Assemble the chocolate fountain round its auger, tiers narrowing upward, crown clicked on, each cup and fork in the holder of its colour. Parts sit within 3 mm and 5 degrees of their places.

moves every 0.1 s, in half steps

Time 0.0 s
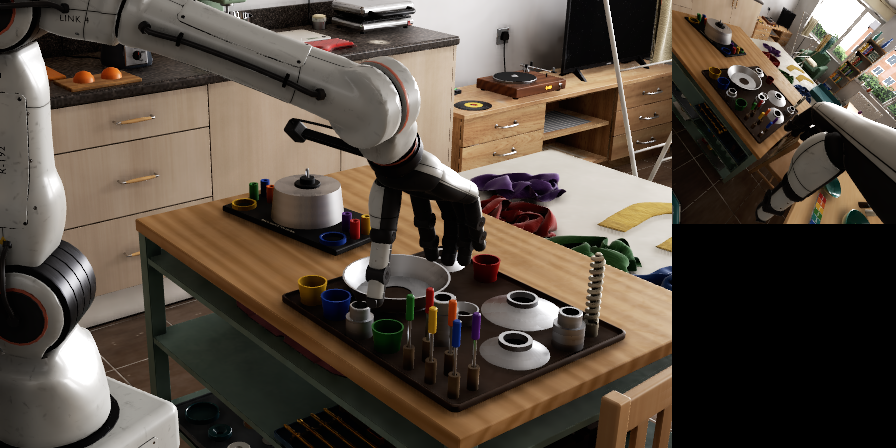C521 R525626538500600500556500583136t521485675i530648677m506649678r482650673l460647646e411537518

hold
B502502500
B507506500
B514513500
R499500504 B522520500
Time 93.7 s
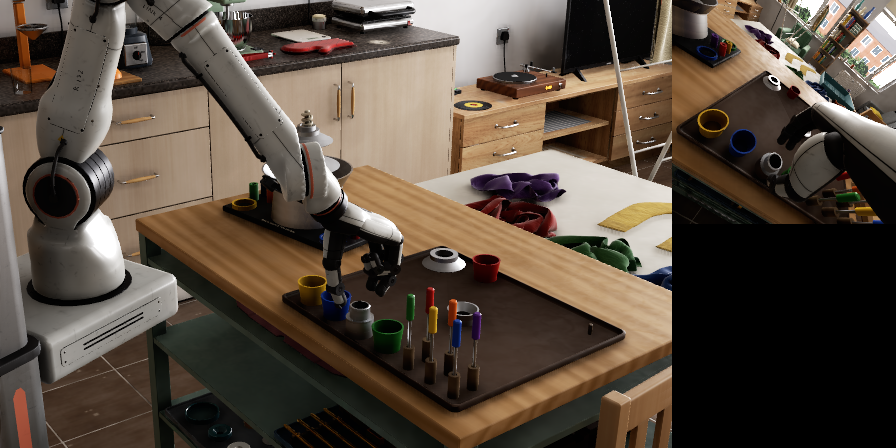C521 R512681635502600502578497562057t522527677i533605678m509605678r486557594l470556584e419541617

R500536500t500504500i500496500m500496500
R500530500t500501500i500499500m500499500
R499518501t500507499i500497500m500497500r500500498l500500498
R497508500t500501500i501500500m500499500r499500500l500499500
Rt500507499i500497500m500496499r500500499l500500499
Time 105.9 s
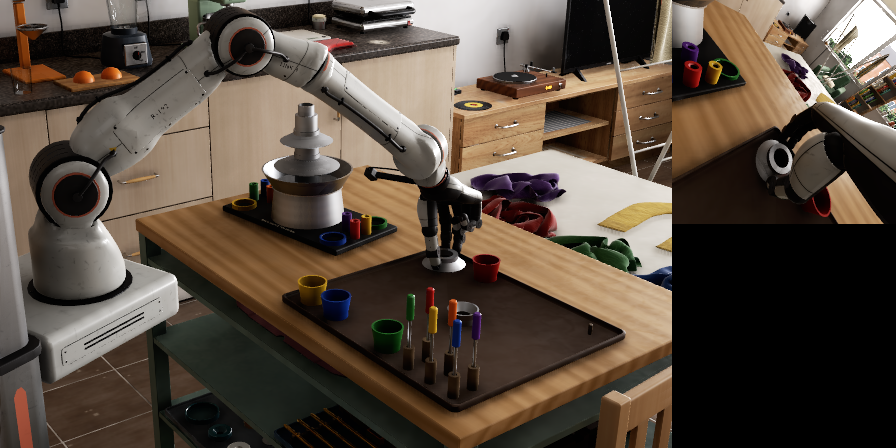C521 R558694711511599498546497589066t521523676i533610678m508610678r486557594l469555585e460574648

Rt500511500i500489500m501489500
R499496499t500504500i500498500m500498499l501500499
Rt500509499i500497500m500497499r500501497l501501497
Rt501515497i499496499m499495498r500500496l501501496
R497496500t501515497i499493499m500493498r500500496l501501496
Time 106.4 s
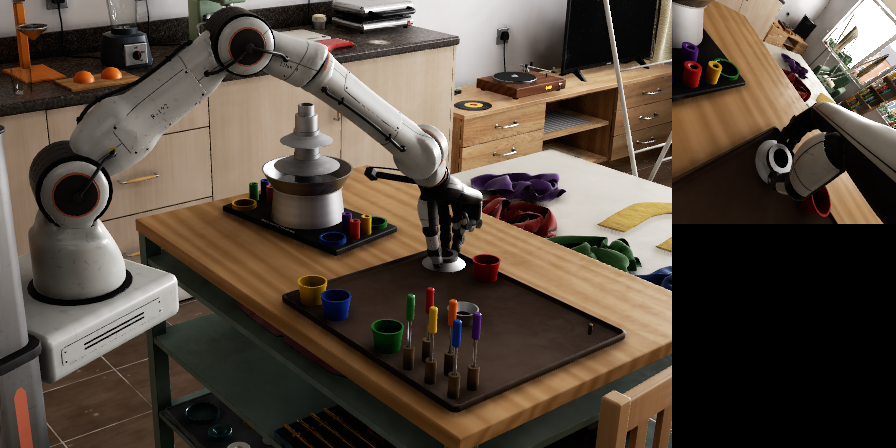C521 R558694711511599498546497589052t522531676i533605678m509604678r486557591l470556582e460574647

Rt501516497i499490498m500490498r500500496l501501496
R497494500r500500496
Rr500501496l500501497
R499494499r500501496l500501497
R499494499r500501496l500501497
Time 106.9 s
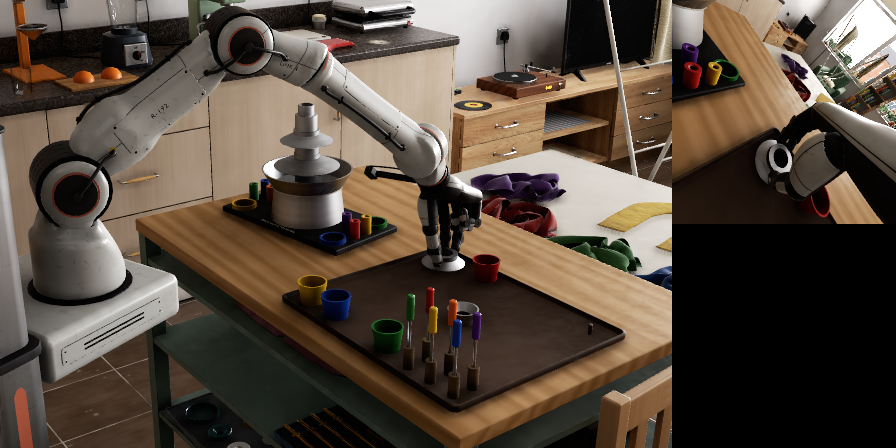C521 R558693711511599498546497589051t522532676i533604678m509603678r486558585l470557577e460574647

R499490499
R496480499r499501497l500501497
R496462499
R496432502
R493408504r500502498l500501499
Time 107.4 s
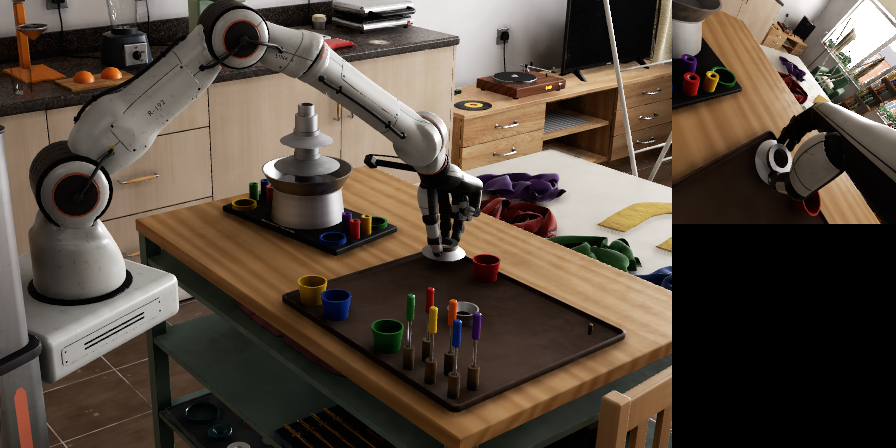C521 R557685711511599498546497589051t522532676i533604678m509603678r486559581l469559573e457570646

R482396513
R474396522
R462404531
R453414538
R443420545
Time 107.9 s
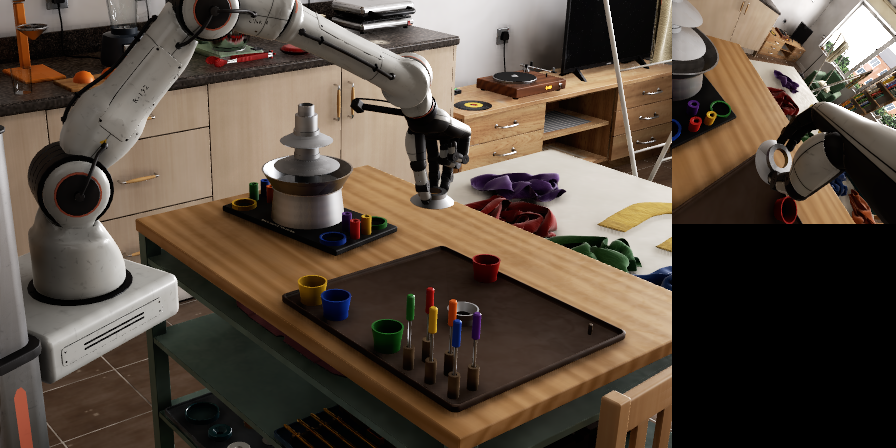C521 R550659718511599498546496589051t522532676i533604678m509603678r486560580l469560572e445558645

R439426549
R435432554
R432438557
R432446557
R429446560
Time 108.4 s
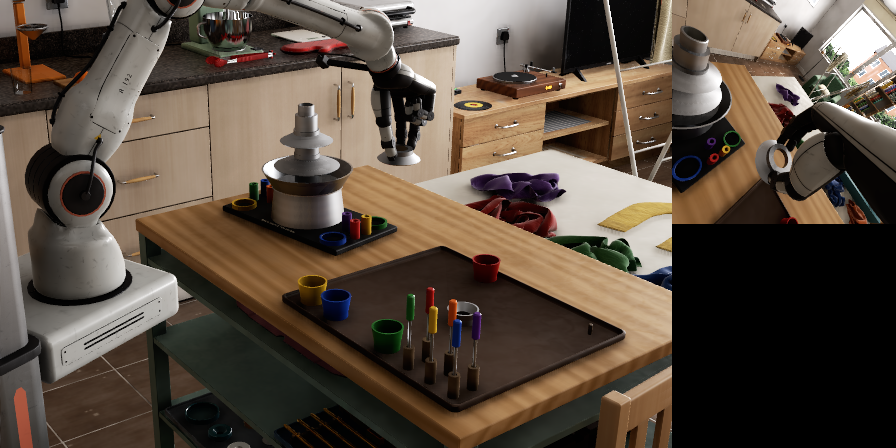C521 R533642733511599498546496589051t522532676i533604678m509603678r486560580l469560572e432550646

R426450560
R426452560
R426452560
R426452560500500500500
R426452560
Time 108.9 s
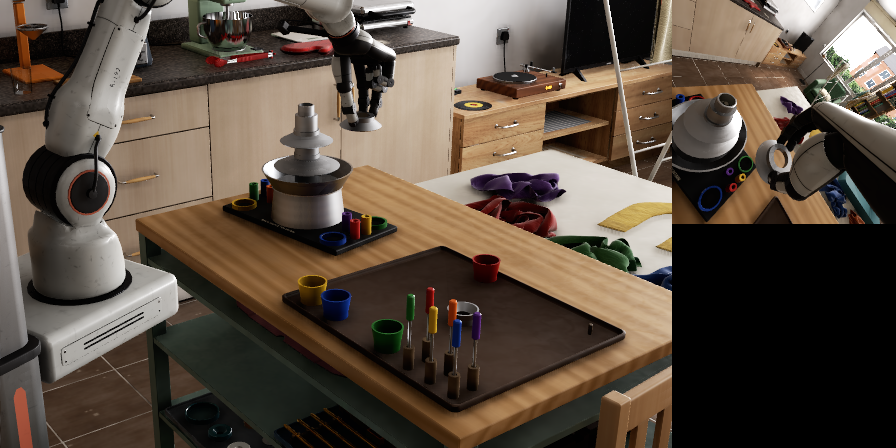C521 R513629750511599498546497589051t522531676i533603678m509603678r486560580l469560572e422547648

R425452561
R428452561
R426456560
R424470563
R426488560
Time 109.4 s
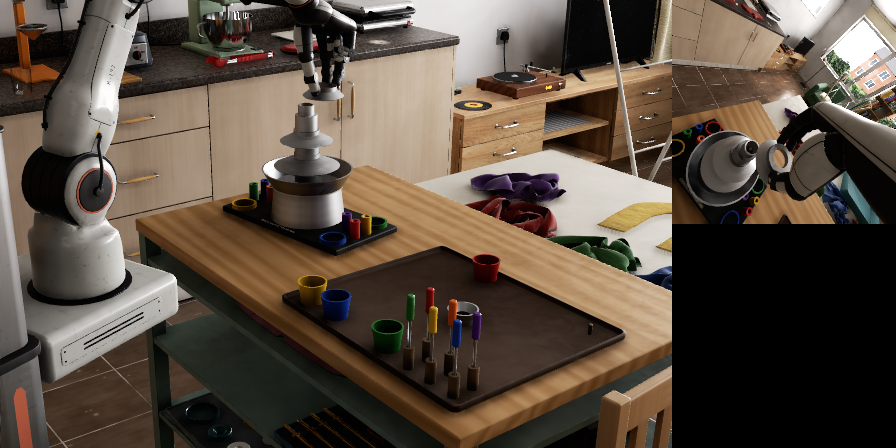C521 R493618767511599498546497589051t522532676i533603678m509603678r486560580l469560572e416546652

R446514542
R472530520
R490526507
hold
hold
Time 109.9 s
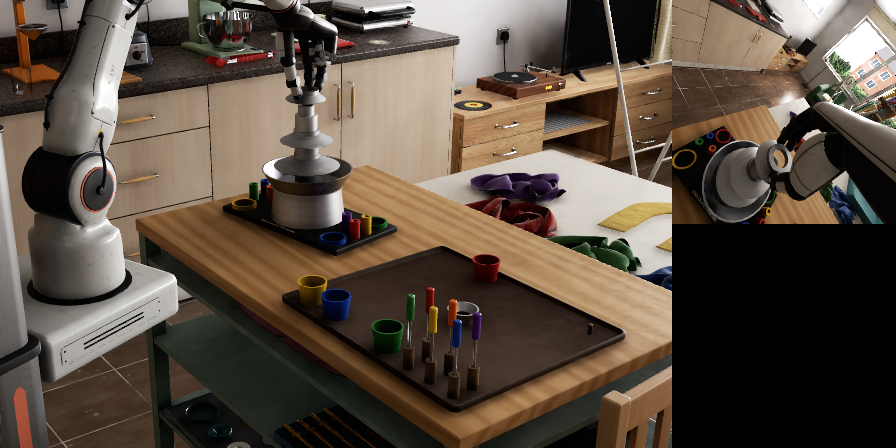C521 R485623774511599498546497589051t522532676i533603678m509603678r486560580l469560572e415547655

hold
hold
hold
R501498496
R501498493
R501498493
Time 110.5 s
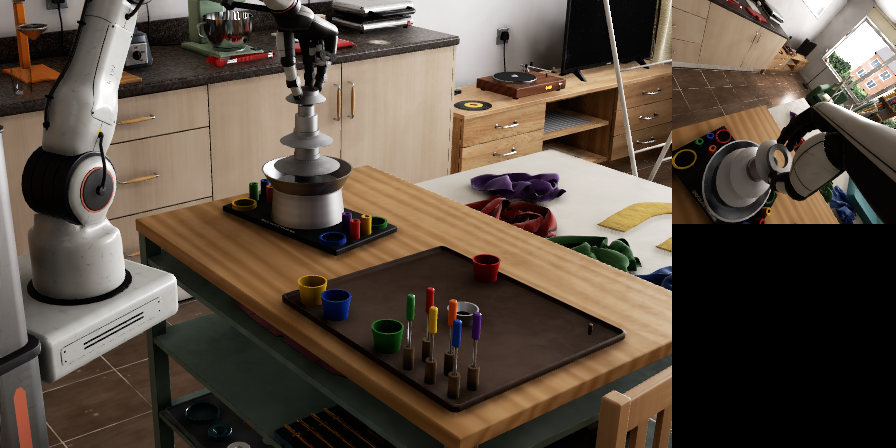C521 R485623774511599498546497589051t522532676i533603678m509603678r486560580l469560572e414547655

R501498496
hold
hold
R499510499500500497500
R499522499498500496500
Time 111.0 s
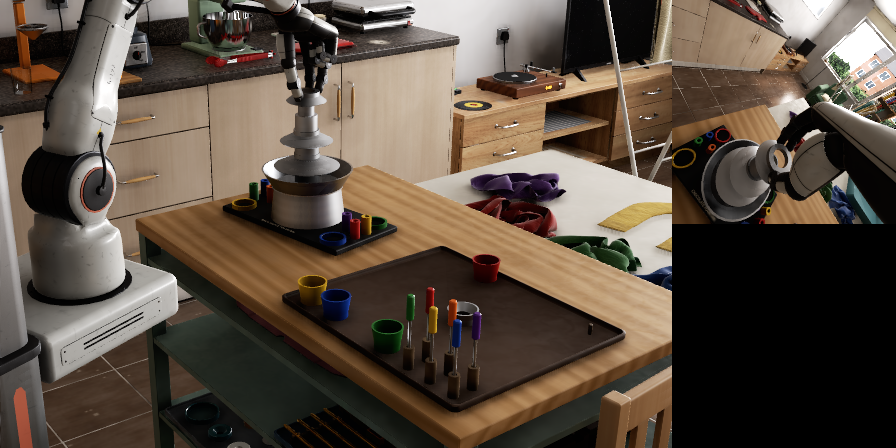C521 R485625774512599498546496589051t522532676i533603678m509603678r486560580l469560572e414547655

R497530497
R497526497499500499500t499516497i500492499m499491497r499501499
R500522497
R500520497
R500522497
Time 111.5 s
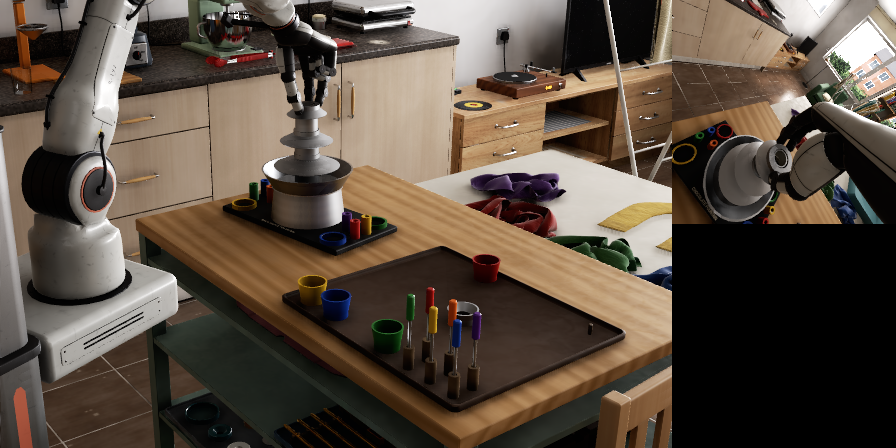C521 R485632773513599497546497589050t520531676i534603678m509603678r485561579l469560572e415548656

R500520497
hold
R500500497
Rt502516497
hold
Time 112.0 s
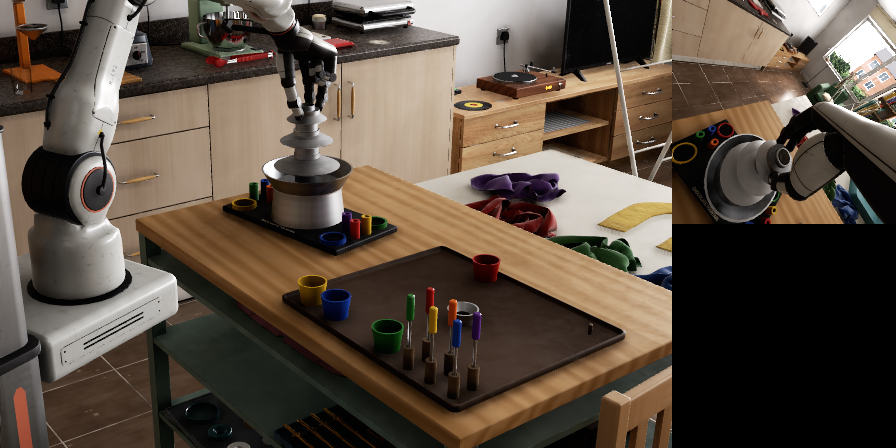C521 R485634774513599497546497589050t521531676i534603678m508603677r485561579l469560572e415548657

Rt501512498i499494499m500493498
Rt500504500i500498500m500498500
Rt499500500i500501500m500501500
Rt499499500m500502500
Rt500499500i500502500m500502500
Rt500498500i500503500m500502500
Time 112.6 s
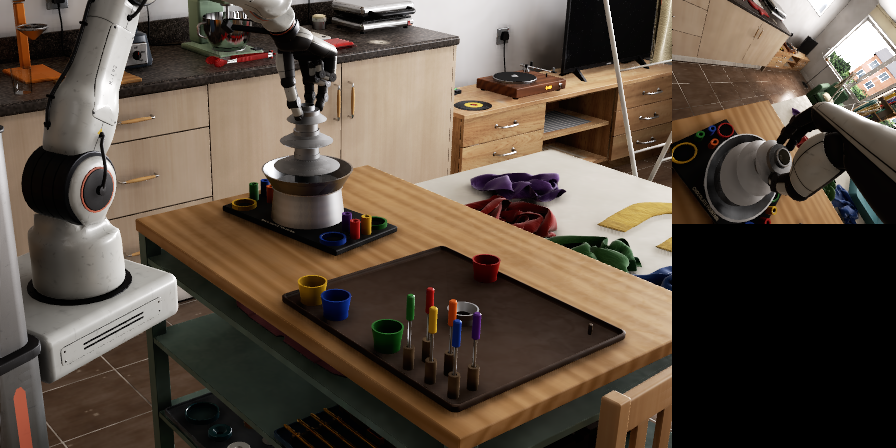C521 R485634774513599497546497589055t520529677i534605678m509605678r485561579l469560572e415548657

R500492497t500494500i500506500m500505500r500499502l500499502
R500468497t501492500i500506500m500506500l500500504
R504442490m500505500r500497509l501498505
R520436461i500502500r500498506l502497508
R540450433501500501500l501498505
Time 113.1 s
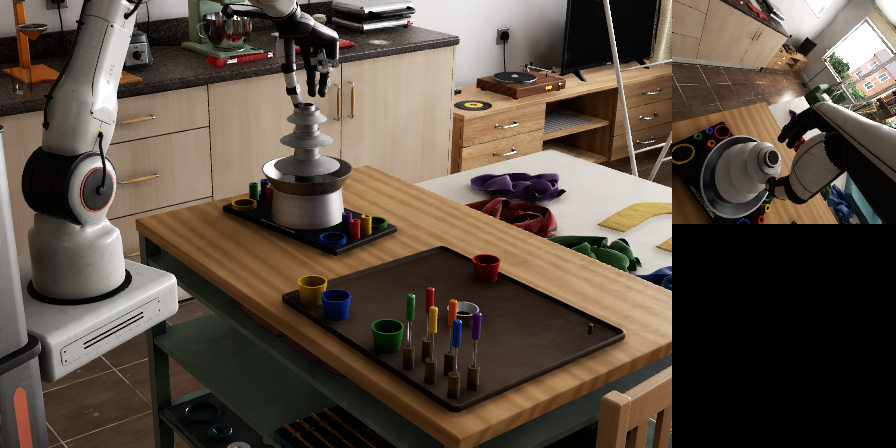C521 R487625770513599497546497589069t521521677i534611678m509612678r486558587l469558578e414546653

R550482415502500504500r500500503
R555512408r500500503l500500502
R554534405500500503500
R552538408r500500503l501500502
R550542410500500503500r500500503l501499502
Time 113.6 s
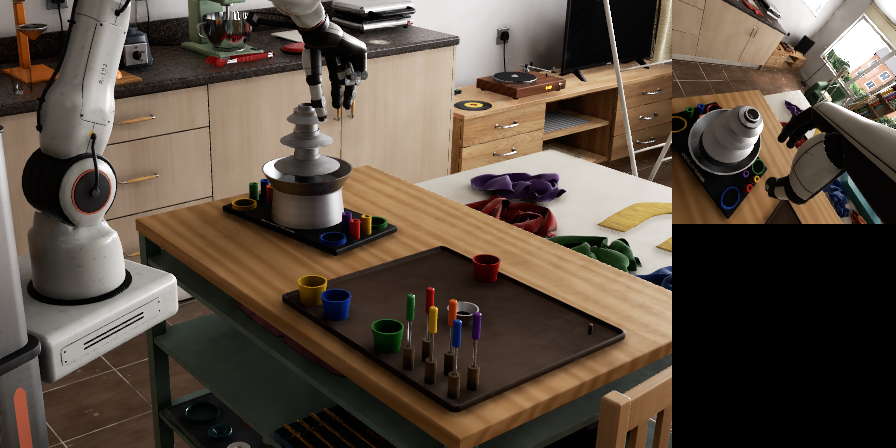C521 R501628747511599499545496589070t521521677i534612678m509612678r486558590l469557583e414542642

R552544411500500503500r500500503
R552546411500502503500
R550546410
R550546410500500503500
R550546410
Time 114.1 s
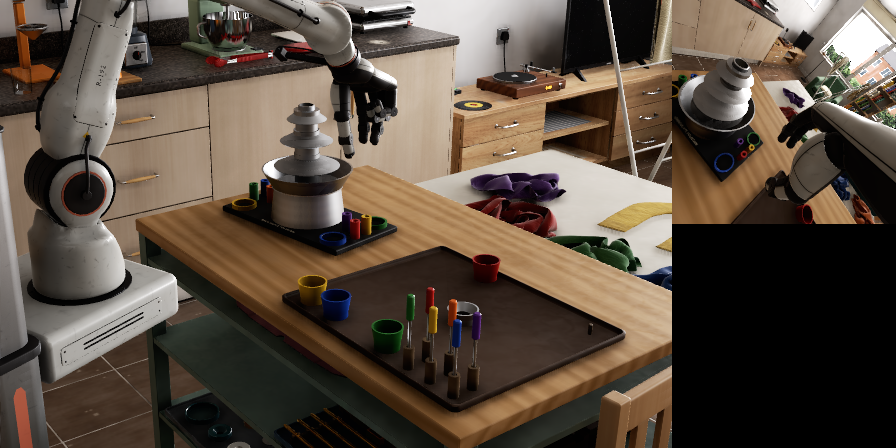C521 R515641723508600500546496589070t521521677i534612678m509612678r486557593l470556584e419542637

R550546413500500503500
R550546413
R550544413501500501500
R549546411
R550546413499500501500
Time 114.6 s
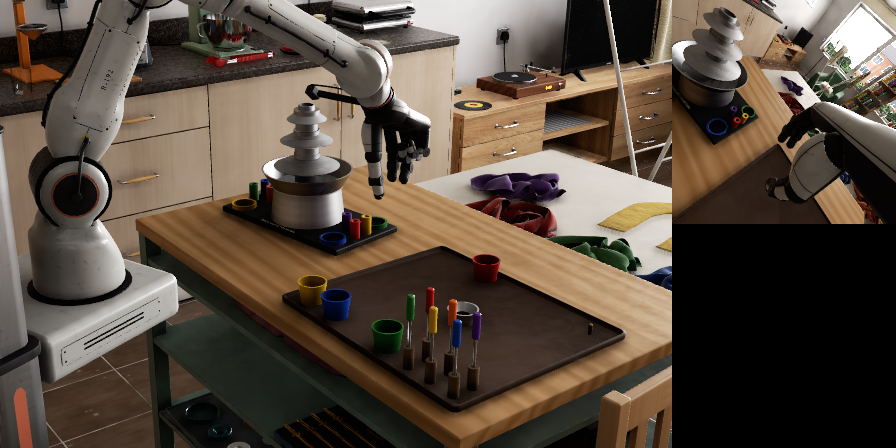C521 R529654699506600501546496589070t521521677i534612678m509612678r486557593l470556584e428545633

R549544414500500503500
R552546411
R552546411
R550546413500502503500
R548546413
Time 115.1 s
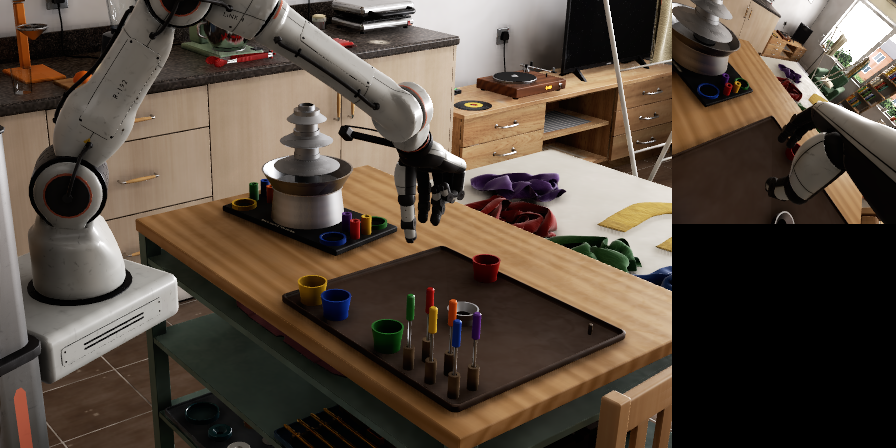C521 R543666675504600502546496589070t521521677i534612678m509612678r486557593l470556584e442552628

R550546413
R550546413500500500500
R546546417
R545550421500500500500
R533550443500500500500
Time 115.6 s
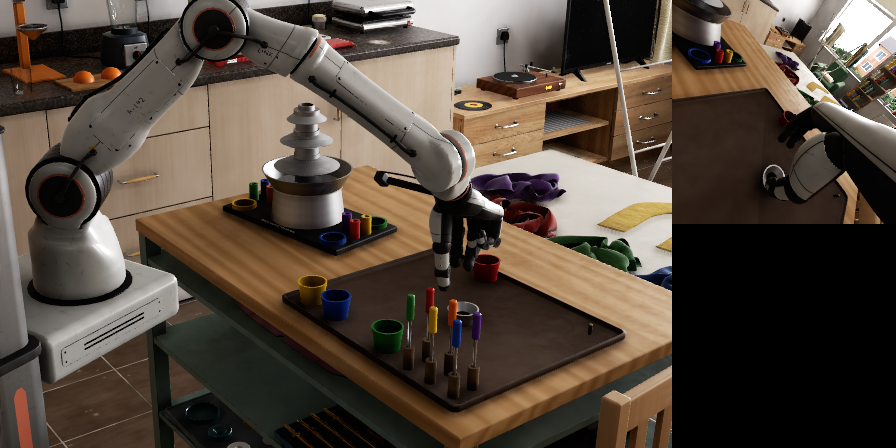C521 R557680652502600503546497589070t521521677i534612678m509612678r486557593l470556584e457563619

R518546467
R504526487
R500506497
hold
R497496500500500500500
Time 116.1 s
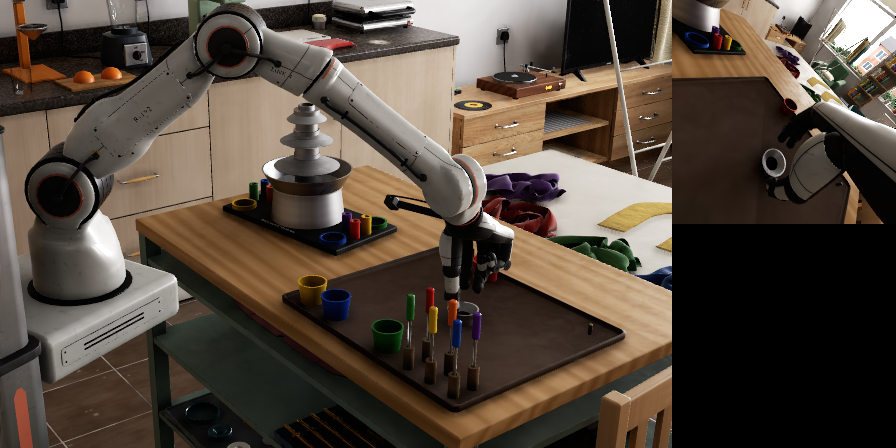C521 R559687647502600503546497589070t521521677i534612678m509612678r486557593l470556584e461568618

hold
hold
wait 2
R497498503
R496498504
hold
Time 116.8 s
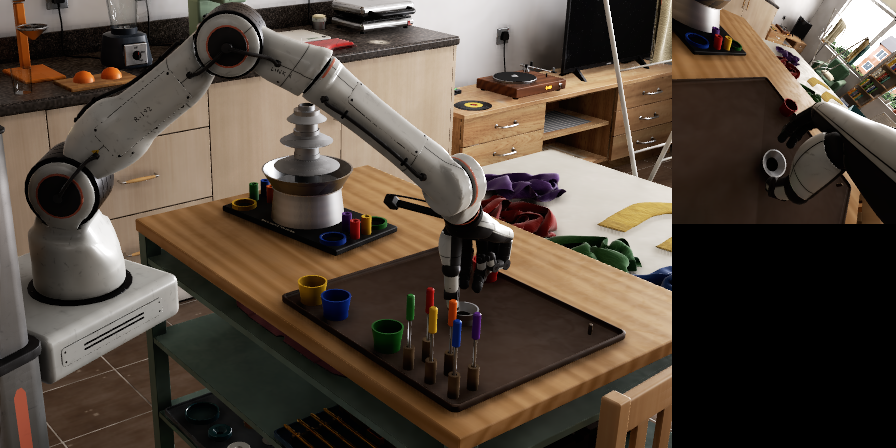C521 R559687648502600503546497589070t521521677i534612678m509612678r486557593l470556584e461567618

hold
hold
R499508499
R501520499499502501500
R501528499
R500526500
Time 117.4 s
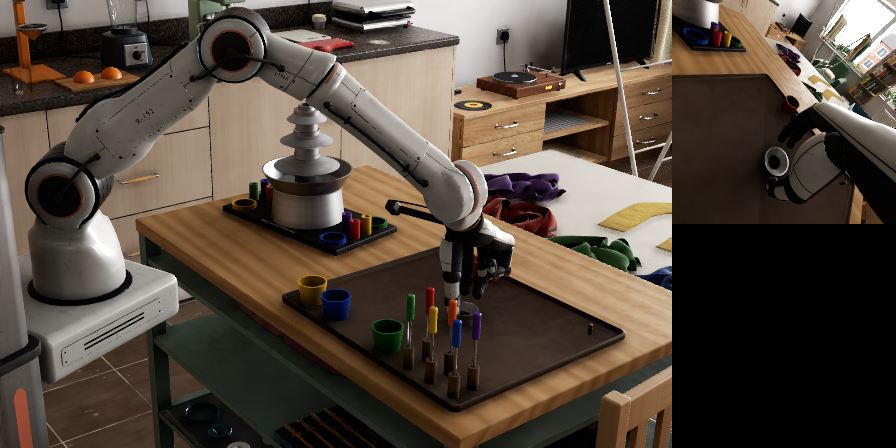C521 R560691648501600502546498589070t521521677i534612678m509612678r486557593l470556584e462570618

R497524500
R497516500
R497506500
hold
hold
Rt500503500i500497500m500497500
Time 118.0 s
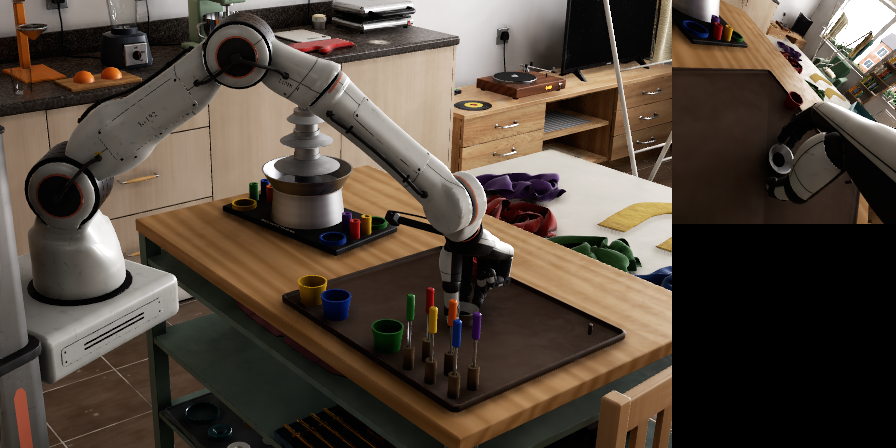C521 R560695648501600502546498589070t521521677i534612678m509612678r486557593l470556584e464571618

R499496499t500509500i500491500m500492500
Rt500512500i500488500m500488500
Rt500501500i500499500m500499500
Rt500509498i499496499m500496499r500500499l501500499
Rt501521495i498491498m500491497r500500496l501500496
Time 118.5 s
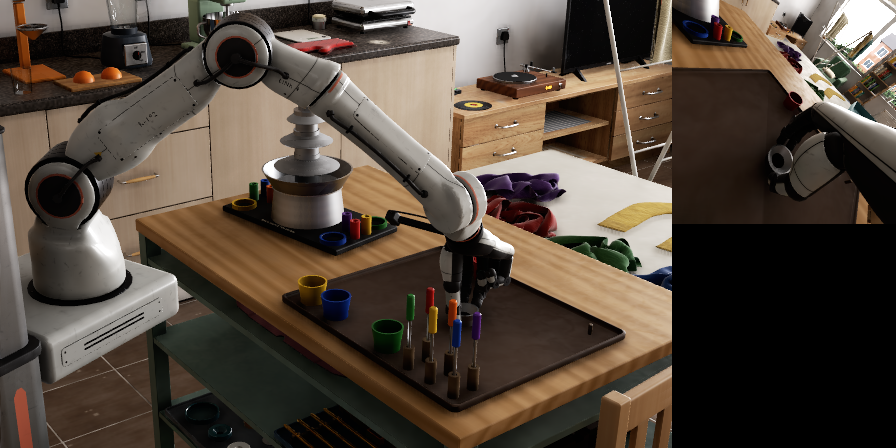C521 R560694647501600502546498589052t521531676i534603678m509604678r486557593l470556584e464571618

Rt503535491i498482496m500483495
Ri498482496m500484495r500500496l501501496
Rt503532492m500484495r500500496l501501496
R497494500i498482496r500501496
R496478502r500501496l500501497
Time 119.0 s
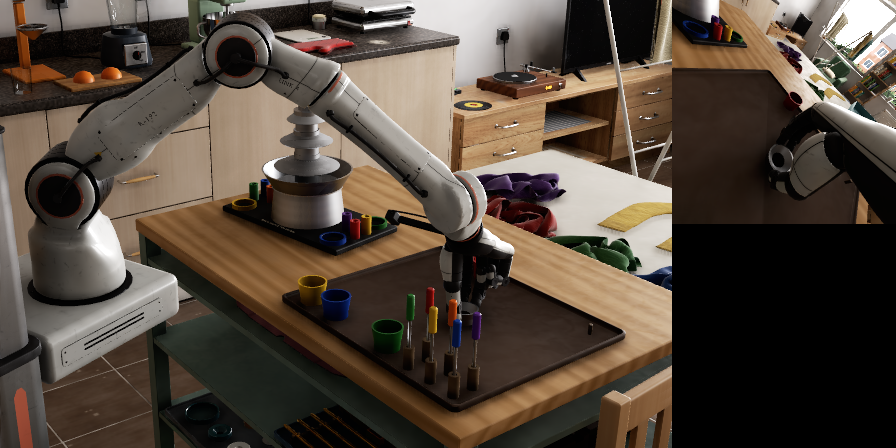C521 R560694647501600502546498589048t522533676i534602678m509602677r486558586l470557577e464571618

R496456504t502532491r500501496l500501497
R486432520
R474420539t502531492i498484497r500501496l500501497
R462422560
R455434573
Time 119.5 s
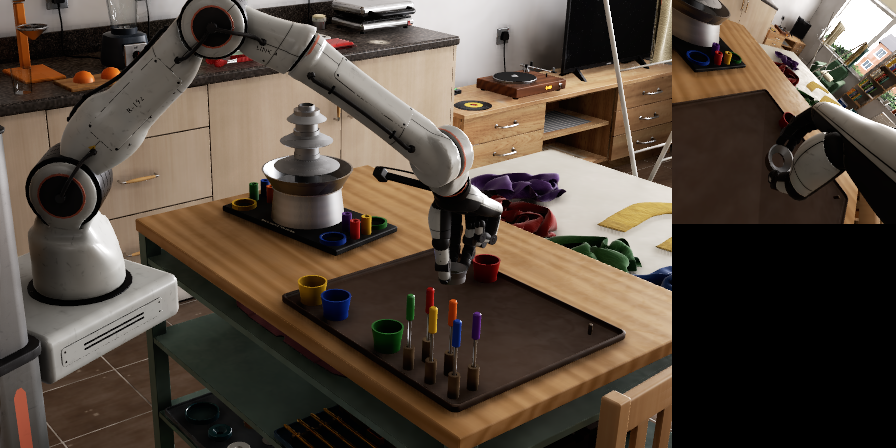C521 R554676658502600502547497588048t522533676i534602678m509601677r486559581l469559573e454561621

R451446577t502530492m499486496r499502499l500501499
R449450582t502529493i498485497r499502499
R448452580t502528493m499487496r499502499
R448450583t502527493
R448452580i498486497
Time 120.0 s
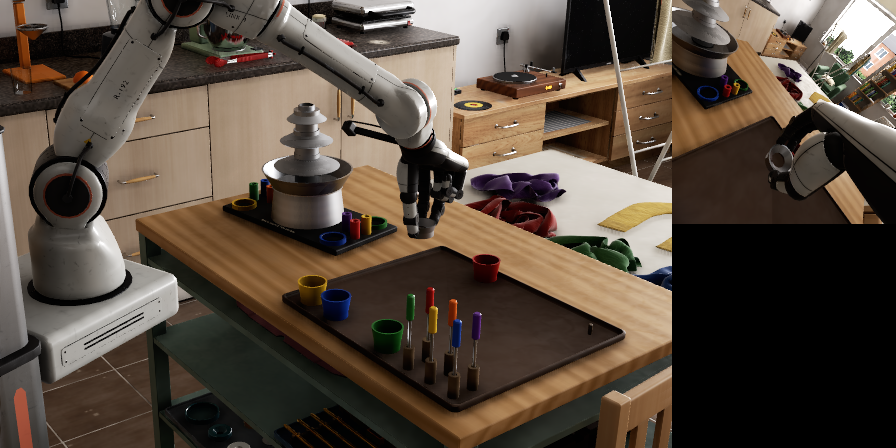C521 R541663680501600502547498588048t522533676i534601678m508601677r485561580l469560573e441551629

R448452583
R448452583
R448450583500498500500
R448452580
R448452583
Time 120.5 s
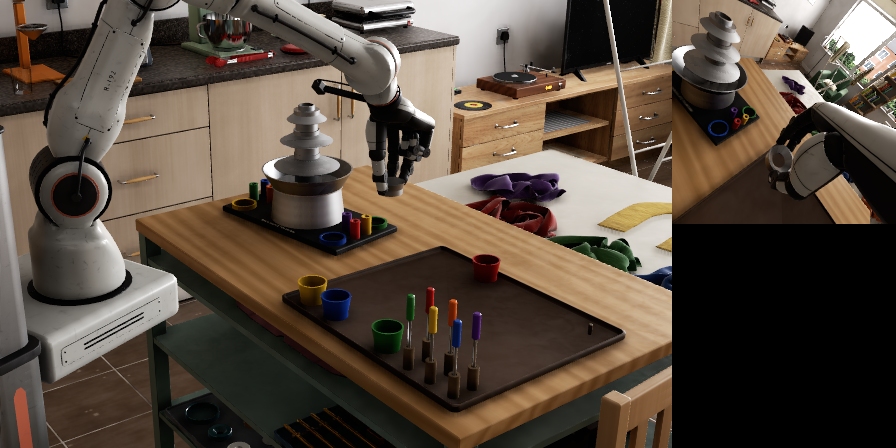C521 R527650703502600501546498589048t522533676i534601678m508601677r485561580l469560573e429545634

R449452579
R449450582
R449452582
R449452582
R449452579
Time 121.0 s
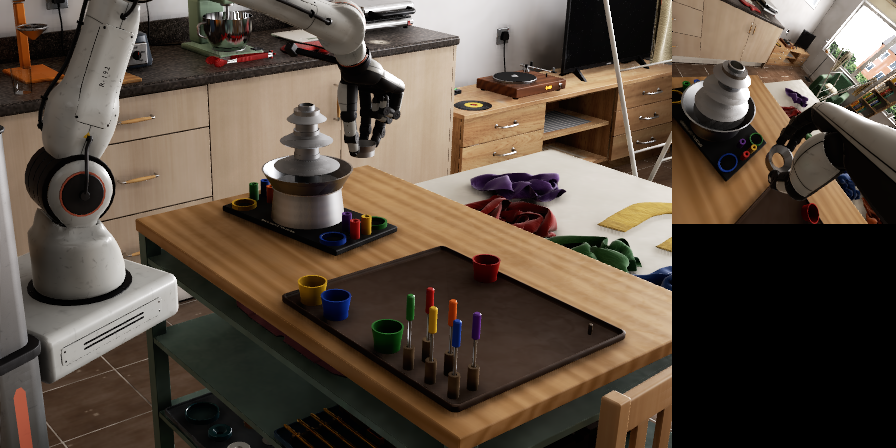C521 R514638726501600501546498589048t522533676i534601678m508601677r485561580l469560573e421543638

R448452580t501526494
R449452582
R451452580
R449452579
R448452580
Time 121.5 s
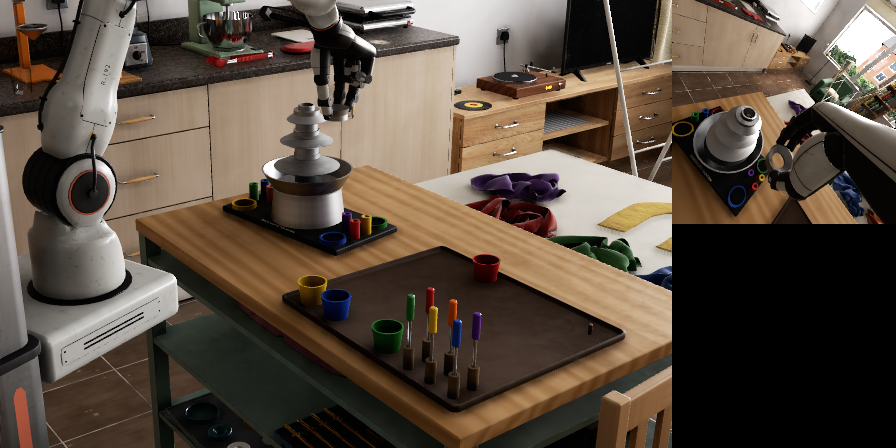C521 R500625748501600502546498589048t522532676i534601678m508601677r485561580l469560573e417543643

R448454580
R448458583
R449470582m501488497
R449486582
R463512556
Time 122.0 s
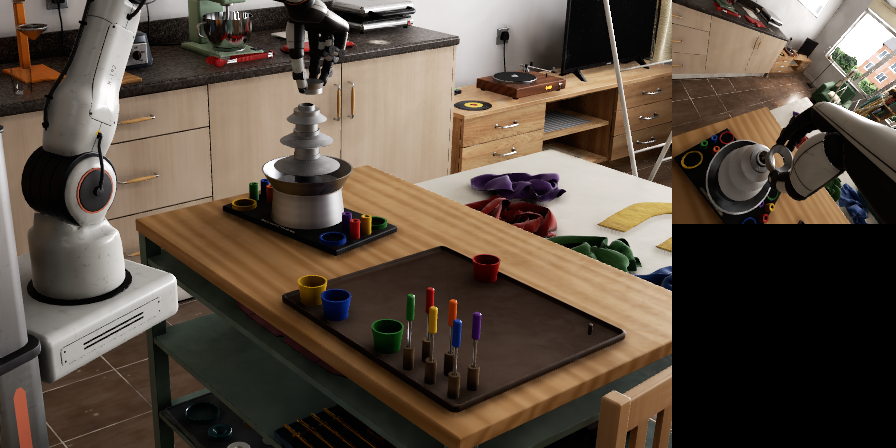C521 R487618771501600501546498589048t521532676i534601678m509602677r485561580l469560573e417546653

R479530530
R493524507t500525494
hold
Ri499487497
hold
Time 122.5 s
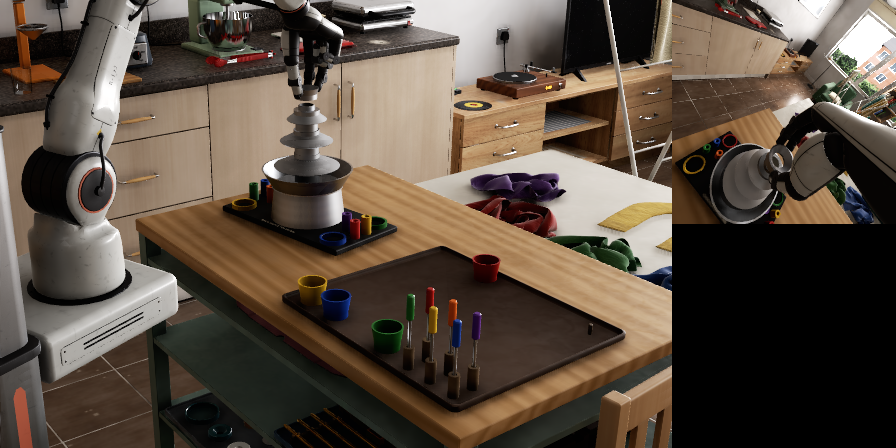C521 R485622774501600502546498589048t520532676i534601678m509602678r485561580l469560573e417547655

hold
hold
R501498496t502524494
hold
R501498496
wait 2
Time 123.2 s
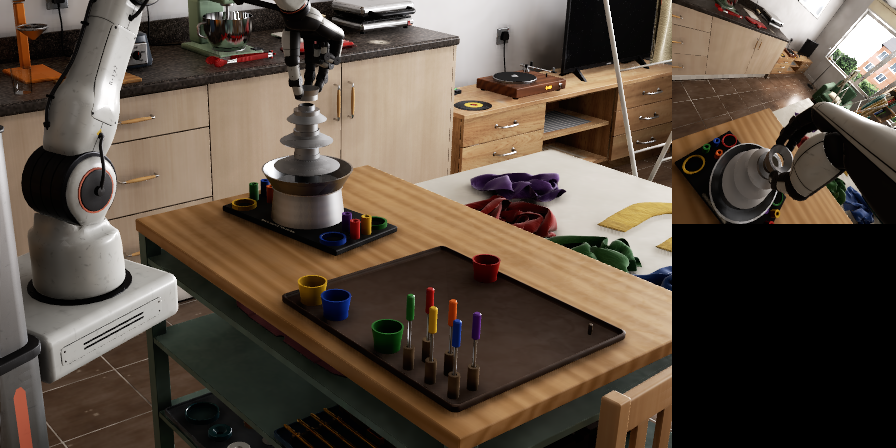C521 R486623773501600502546498589048t520532676i535601678m509602678r485561580l469560573e417547655

hold
R499506499501500499500
R499516499501500496500
R497520497t503524494
R497516497
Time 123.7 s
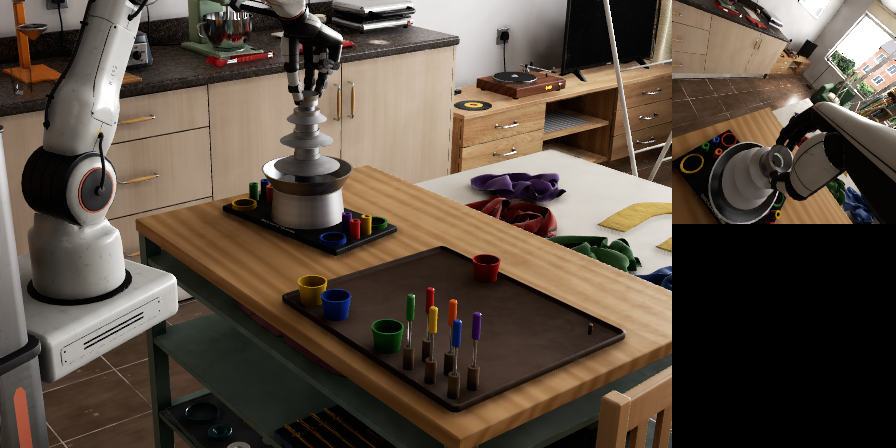C521 R485626773503600503546496589048t521532676i535601678m509602678r485561580l469560573e416547655

R500514497
R500514497
R500508497
Rt502525494i497487497
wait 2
Rt501513498i499493499m500494499
